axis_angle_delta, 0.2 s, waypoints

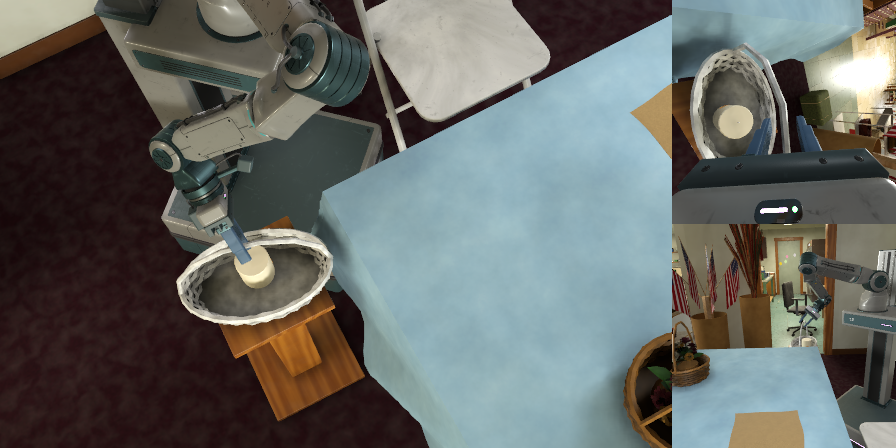R 192 -414 98, 54 -42 -73, 39 -65 65, 35. Camera 605 -806 1390, -19 34 -92, 95 30 -9

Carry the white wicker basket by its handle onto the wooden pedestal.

position: -0.3 0.3 0.4; gripper: 7.0
